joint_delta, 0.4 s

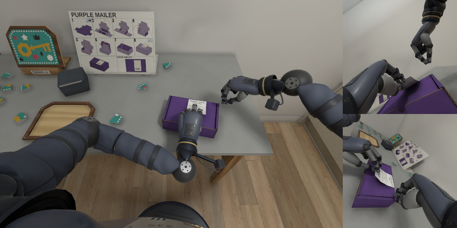R joints 56 48 -62 96 94 -48 -30, 557 -117 131, 7 25 -96, 43 86 26, 0, tips 15 42 124, 24 50 125, 6 50 125, -10 42 61, -22 40 55. L joints 48 18 -102 110 -51 -100 98, 486 -11 119, 85 -2 -53, -53 -3 -85, 0, tips 14 -41 123, 24 -51 125, 6 -51 125, -10 -43 56, -22 -42 51. Torso joints 700. Base. Camera 122 14 601, 57 11 -81, 19 -98 0

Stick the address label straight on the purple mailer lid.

R509438478479441514551500t500503500i500499500m501498499r500500500l500500500 L499502499502499499500500t503483493i497510496m499511493r500500500l500500500 B500500500
